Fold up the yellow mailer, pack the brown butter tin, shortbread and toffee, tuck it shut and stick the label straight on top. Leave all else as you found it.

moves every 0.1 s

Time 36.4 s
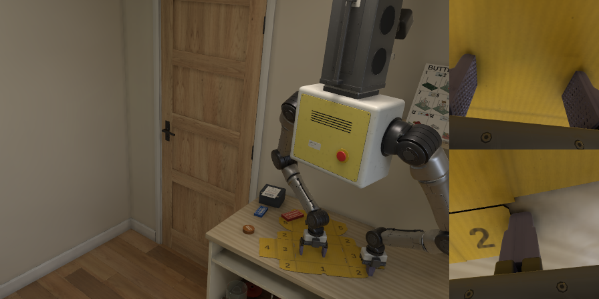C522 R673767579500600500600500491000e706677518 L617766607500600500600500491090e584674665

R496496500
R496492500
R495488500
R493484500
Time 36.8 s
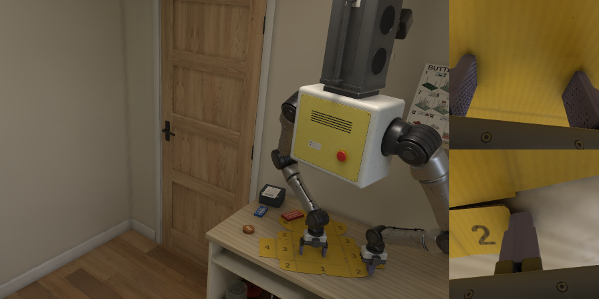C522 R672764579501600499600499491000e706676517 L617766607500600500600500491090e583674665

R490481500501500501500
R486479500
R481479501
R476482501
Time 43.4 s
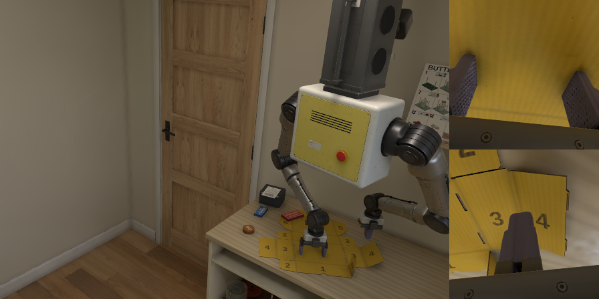C522 R680747619500600500600500491000e707672547 L617766607500600500600500491090e584674665

R501521540
R501536526
R501540511
R500535503
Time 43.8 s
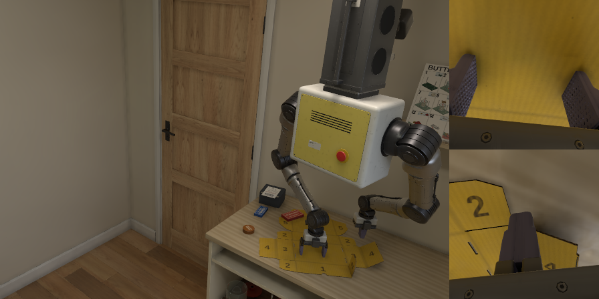C522 R680759632500600500600500491000e695673562 L617766607500600500600500491090e584674665

R499526498
R497518498
R496509499
R494503499
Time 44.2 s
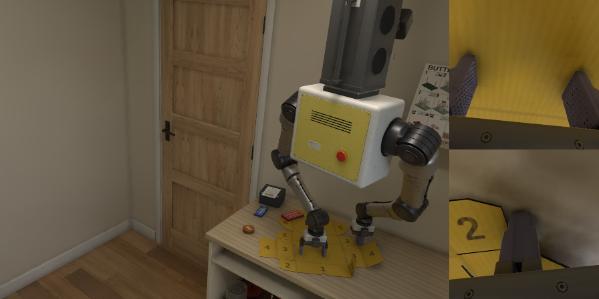C522 R679767632500600500600500491000e688674565 L617766607500600500600500491090e584674665

R495500499
R495500499
R496499499
R496497499
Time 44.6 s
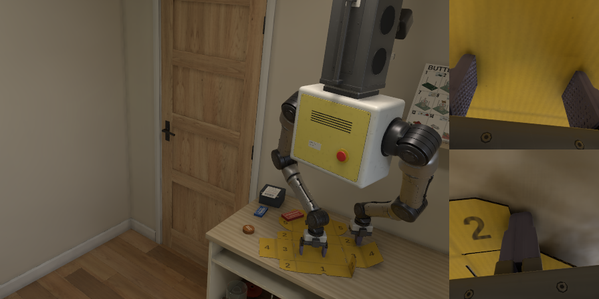C522 R677767632501600500600499491000e687674565 L617766607500600500600500491090e583674665

R496493499e507498499
R495489499
R493485499
R490482499
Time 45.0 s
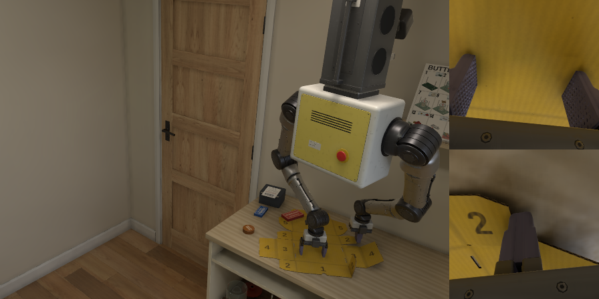C522 R677762632501600500600499491000e691673564 L617766607500600500600500491090e583674665

R486480500
R481480500
R476482500
R472485501
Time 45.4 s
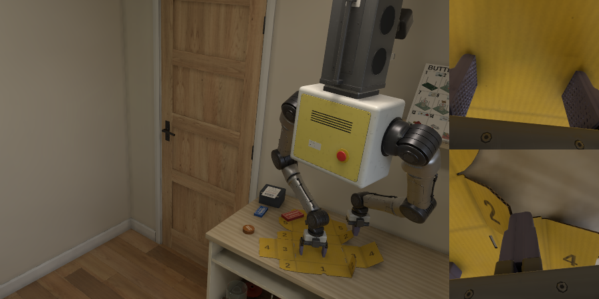C522 R671753633501600500600499491000e694673562 L617766607500600500600500491090e583674665

R469491501
R468497501
R467504501
R469512501
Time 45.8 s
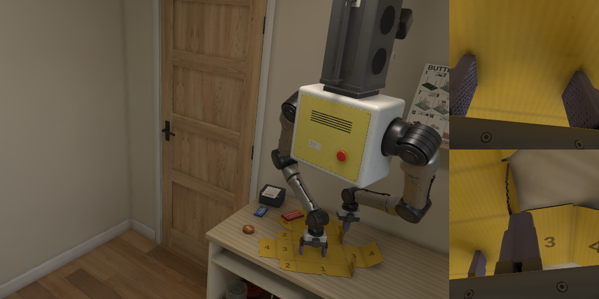C522 R660749634500600500600500491000e689674564 L617766607500600500600500491090e584674665

R472520500
R475522500
R478521500e476501511
R484522500e478500510
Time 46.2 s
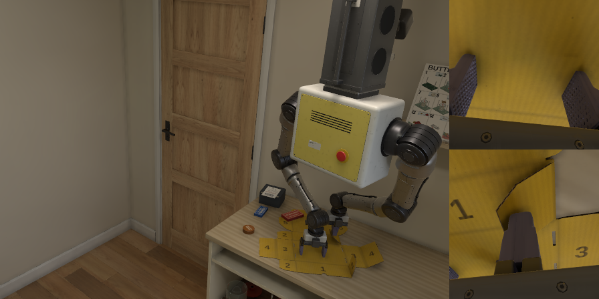C522 R647758635500600500600500491000e678676568 L617766607500600500600500491090e584674665

R491521500
R495515499
R502496499
R508478498
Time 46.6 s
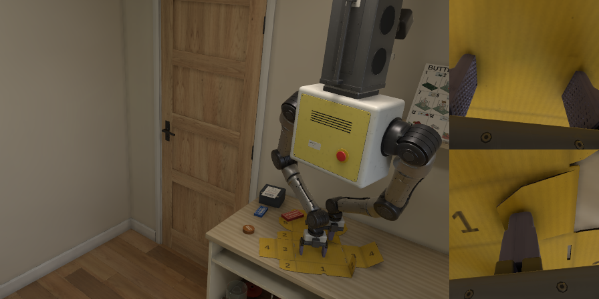C522 R644763635500600500600500491000e674676569 L617766607500600500600500491090e584674665

R519466498
R526463497
R525470497
R518480497
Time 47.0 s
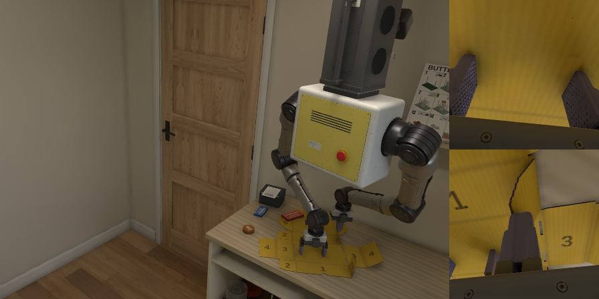C522 R653749634500600501600500491000e687675564 L617766607500600500600500491090e584674665

R509490498
R504497499
hold
hold
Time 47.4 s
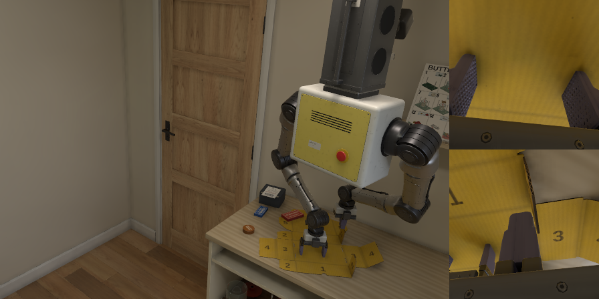C522 R656746634500600500600500491000e689674564 L617766607500600500600500491090e584674665

hold
R490502489500500500540e500502496 L498497507500506500488
R478505477500500500540e498507489 L494485516500512500500
R468510467500500500540 L488476531500517500500
